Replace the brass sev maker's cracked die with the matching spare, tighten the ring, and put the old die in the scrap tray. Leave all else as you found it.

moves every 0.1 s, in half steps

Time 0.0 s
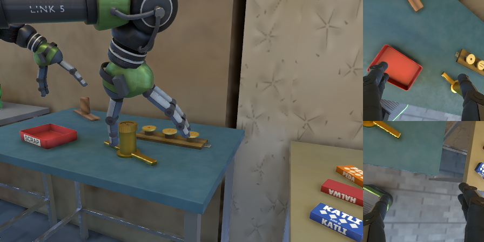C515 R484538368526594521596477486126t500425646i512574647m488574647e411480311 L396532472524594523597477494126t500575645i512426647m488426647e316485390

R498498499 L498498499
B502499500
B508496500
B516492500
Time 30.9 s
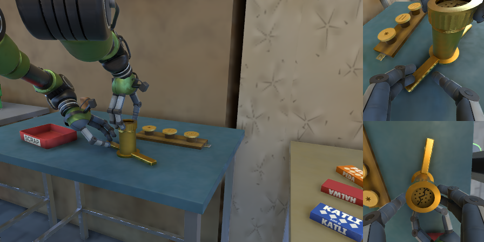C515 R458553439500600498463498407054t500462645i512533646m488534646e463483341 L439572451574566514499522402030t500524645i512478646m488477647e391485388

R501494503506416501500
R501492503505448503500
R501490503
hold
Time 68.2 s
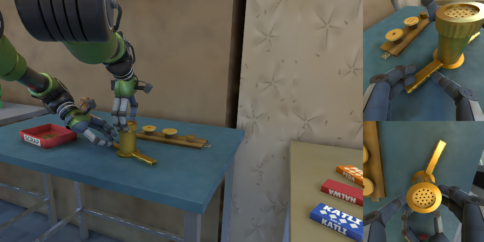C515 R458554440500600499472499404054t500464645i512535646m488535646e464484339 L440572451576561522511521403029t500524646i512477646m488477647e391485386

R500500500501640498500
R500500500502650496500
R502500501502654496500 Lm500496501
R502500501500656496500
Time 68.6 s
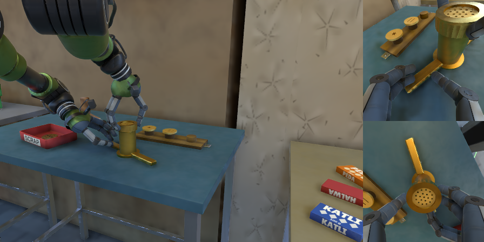C515 R458555440499600500413499450054t500464645i512535646m488535646e460481349 L440572451576561522511521403029t500524646i512477646m488477647e391485386

R502500501499656497500
R502500501499656497500
R502500501497656496500 Lm500497502
R502500501496656498500
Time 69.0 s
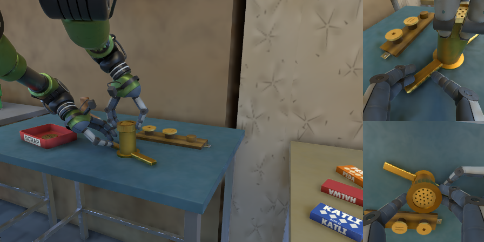C515 R458555439499600501405499531054t500464644i512535646m488536646e457474364 L440572451576561522511521403030t500524646i512477646m488476646e391485386

R502500501496656498500 Lm500498502
R502500501498656499500
R503500499497656501500
R503500499497656501500
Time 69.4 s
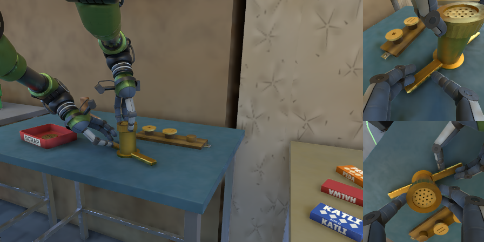C515 R458555440500600502460499591054t500464644i512535646m488535646e459465376 L440572451576561522511521403029t500524646i512477646m488477646e391485386

R503500499497656501500
R503500499497658501500
R503500499496658503500
R503500499498658504500
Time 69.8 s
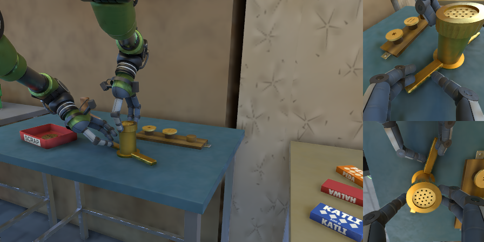C515 R457555440501600501541499591054t500464644i512535646m488535646e465466376 L440572451576561522511521403029t500524646i512477646m488477646e391485386

R503500499498652504500t500515497i500488498m500488498
R503500499498626504500t500505500i500496500m500496500
R502498496498588504500t500499500i500501500m500501500
R502500496501516503500t500498500i500502500m500502500
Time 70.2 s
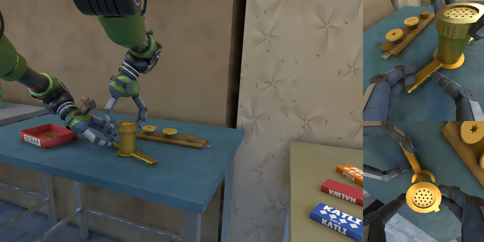C515 R458555440501600499590500543056t500462645i512535646m488536646e469473366 L440572451576561522511521403029t500524646i512477646m488477646e391485386

R502500496501450503500t500498500i500504500m500504500
R501500498502402501500t500497500i500504500m500505500
R499500502499380502500t500493500i500507500m500507500
R497498501499372502500
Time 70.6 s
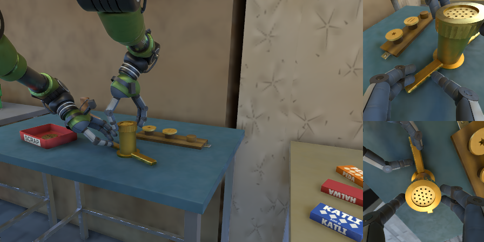C515 R458555439500600500570499572065t500458645i512540646m488541646e468469371 L440572451576561522511521403029t500524646i512477646m488477646e391485386

R498498499497368501500t500496500
R499498497498368499500
R499498497498368499500t500500501
R498498499498368499500
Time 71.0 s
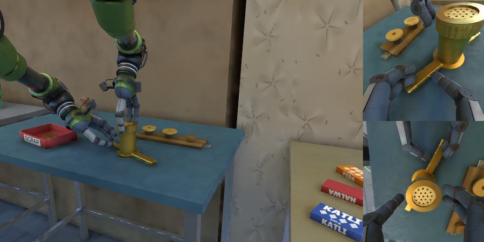C515 R458555440500600501506499600072t500454645i512544646m488544646e463464378 L440572451576561522511521403029t500524646i512477646m488477646e391485386

R498498499498366499500
R500498500498366499500
R503500499498370499500t500504500i500495500m500496500 Lm500497503
R501500498498392499500t500512500i500489500m500489500
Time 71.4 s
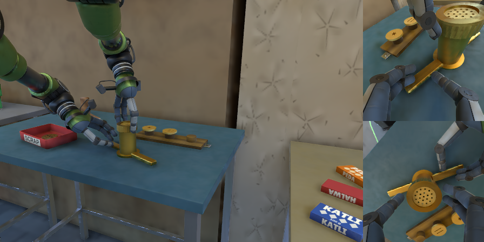C515 R458555440500600500439499579071t500455646i512543646m488544646e458467374 L440572451576561522511521403029t500524646i512477646m488477646e391485386

R501500498498418499500t500505499i500496500m500496500
R501498498498450499500t500502500i500498500m500498500
Rt500501500m500499500
Rt500510499i500493500m500493500
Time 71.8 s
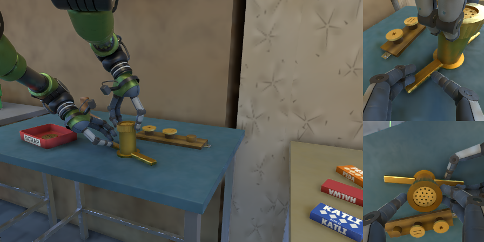C515 R458555440500600499415500553061t500461645i512539646m488539646e457470369 L440572451576561522511521403029t500524646i512477646m488477647e391485386

Rt500518497i500487499m500487499 Lm500496502
Rt500520495i500483497m500483497 Lm500496501
Rm500483497
Rt500519495i500482497m500481497
hold
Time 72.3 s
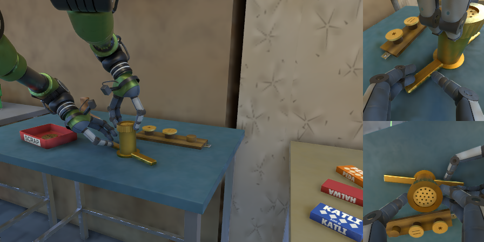C515 R458555439500600499414500551054t500466645i512537646m488537647e457470369 L440572451576561522511521403029t500524646i512477646m488477646e391485386

R500500500500518500500 L499514497
R500500500500552500500 L499518497
R500500500500584500500 L499520497
R500500500500604500500
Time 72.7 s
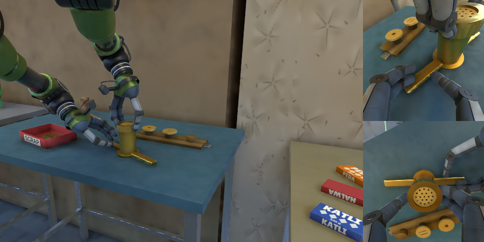C515 R458555439499600500427500568054t500465645i512537646m488537647e458468372 L440572451576561522511521403030t500524646i512477646m488476646e391485386

R500500500498614499500 L498520499
R500500500498616499500
R500500500498618499500 Lm500498503
R500500500498618499500t500519496i500484497m500483497
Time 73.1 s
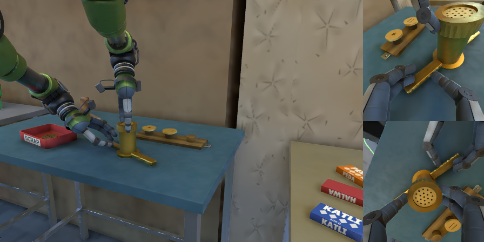C515 R458555439500600501479499598054t500465645i512536646m488537647e461464378 L440572451576560522511522403030t500524646i512477646m488476646e391485386

R500500500498612499500
R502500501497600501500
R502500501499588502500
R502500501499582502500
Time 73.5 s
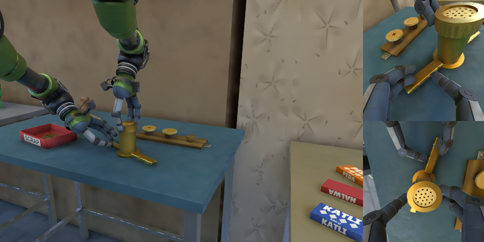C515 R458555439500600500535500594054t500465645i512536646m488537647e465465377 L440572451577560522511522403029t500524646i512477646m488477646e391485386

R502500501500572500500
R502500501500562500500
R502500501500546500500
R502500501500530500500
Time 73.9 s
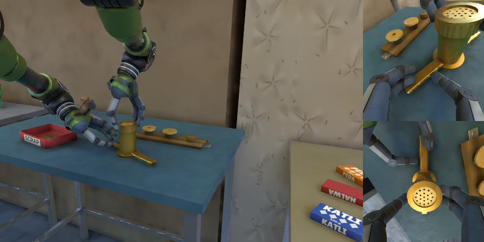C515 R457555439500600500563500577054t500465645i512536646m488536647e467468373 L440572451577560522511522403029t500524646i512477646m488477646e391485386

hold
hold
hold
Lm500497503
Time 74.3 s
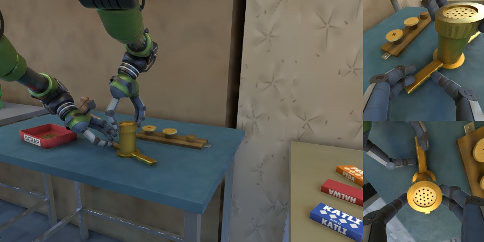C515 R457555439500600500568500573054t500465645i512536646m488536647e468469372 L440572451577560522511522403029t500524646i512477646m488477646e391485386

hold
R502500501500506500500
R502500501500516500500
R502500501500524500500 Lm500497503
R502500501500530500500
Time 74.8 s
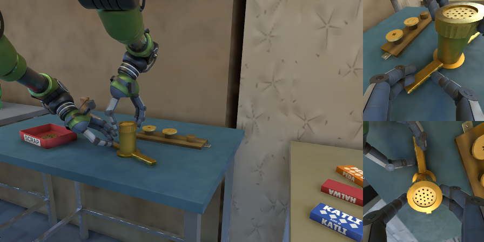C515 R457555439500600500572500569054t500465645i512536646m488536647e468469371 L440572451577560522511522403029t500524646i512477646m488477646e391485386

R502500501500528500500
hold
hold
hold
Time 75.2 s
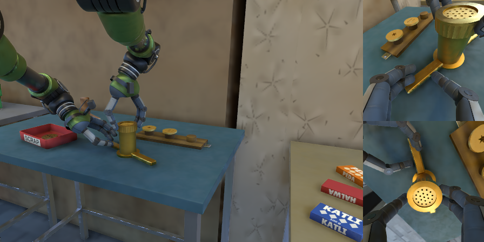C515 R457555439500600500579500561054t500465645i512536646m488536647e468471369 L440572451576560522511522403029t500524646i512477646m488477647e391485386

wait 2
Rt500509499i500492499m500492499
R502498501t500501500i500499500m500499500
R502496501t500499500i500502500m500502500
R502494501t500498500i500503500m500503500 L499518497m500496503
R502482501504502500500t500497500i500503500m500504500 L499508497
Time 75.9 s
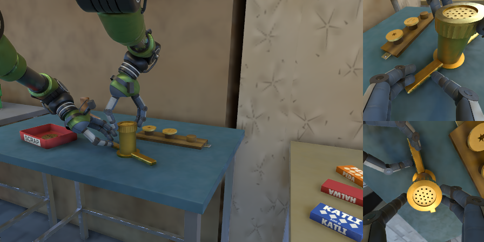C515 R458554439500600500580500560058t500463645i512539647m488538647e468471369 L440572451576560522511522403029t500524646i512477646m488477647e391485386

R505466498511502501500t500500499i500500499m500501500 L501494498492496503500
R521444493523500502500t500490500i500508500m500508500 L502482501488488505500m500497502
R542426483534500503500t500483500i500516500m500516500 L501470503484476510500
R561420470541500502500t500480501i500518501m500517500 L502460505480468513500m500499500
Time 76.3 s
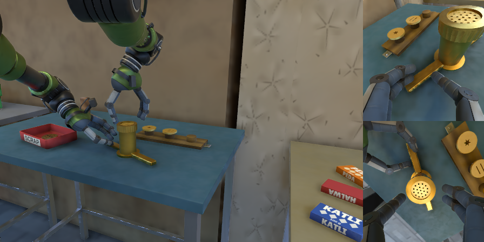C515 R460547439499600509580496559074t500454645i512546647m488546647e469476359 L440571452573564523516518403031t500524646i512477646m488474649e391485383

R573422460544500501500 L500454504480462515500m500502498
R568436460539500501500i500506500 L500456504481460515500m500503498
R555452469530500501500 L499458511481458517500
R535472484 L499460515481458517500m500501499
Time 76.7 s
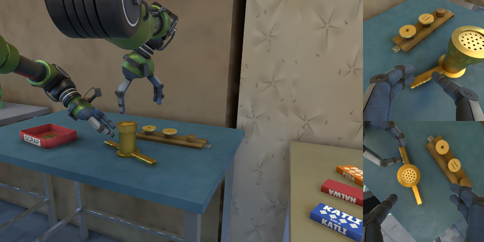C515 R471536434498595530581484557099t500441646i512558647m488557647e471483343 L440564453562573530534510407029t500524646i512477646m488477647e389483376

R517488493509500500500 L499462520480458515500
R505496498 L498464521480458515500
L497464521481458515500t500504500i500496500m500496500
L498464519481460515500t500513500i500488500m500488500
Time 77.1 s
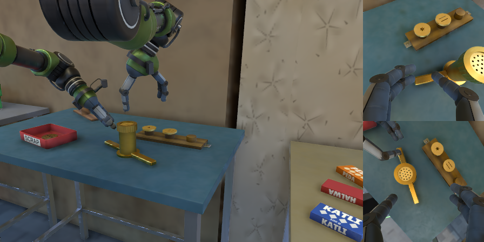C515 R473535434498594534581482556099t500441646i512558647m488557647e471483340 L439559457547581534554504416030t500524646i512477646m488477647e386482373

L497464521481460515500t500520500i500480500m500480500
L498464521481460517500t500525500i500474500m500475500
L499466524481458517500t500525500i500474500m500474500
L499468524481460515500
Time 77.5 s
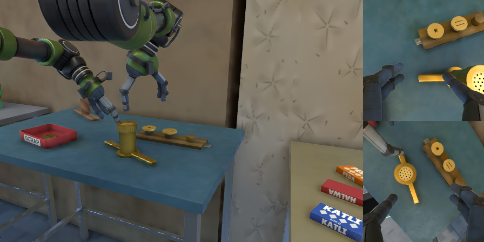C515 R473535434498594534581482556099t500441646i512558647m488557647e471483340 L439553460532589534571502429080t500550646i512452647m488452647e384482374

L498470521484464514500
L497478514488474510500
hold
hold
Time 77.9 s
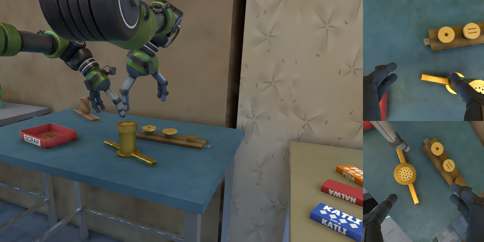C515 R473535434498594534581482556099t500441646i512558647m488557647e471483340 L438550463521593531581502441099t500559646i512442647m488442647e384483376

hold
hold
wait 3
R502500496
hold
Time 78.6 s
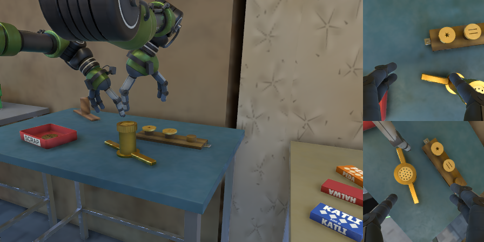C515 R473535434498594534581482556099t500441646i512558647m488557647e471483340 L438550464520593531582502442099t500559646i512442647m488442647e384483376

hold
hold
hold
hold
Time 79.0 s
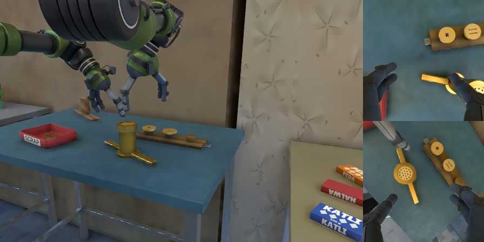C515 R473535434498594534581482556099t500441646i512558647m488557647e471483340 L438550463520593531582502442099t500559646i512442647m488442647e384483376

hold
hold
hold
hold
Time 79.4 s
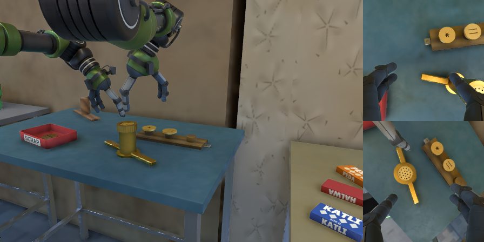C515 R473535434498594534581482556099t500441646i512558647m488557647e471483340 L438550463520593531582502442099t500559646i512442647m488442647e384483376

hold
hold
hold
hold
hold
hold
R499498497
done
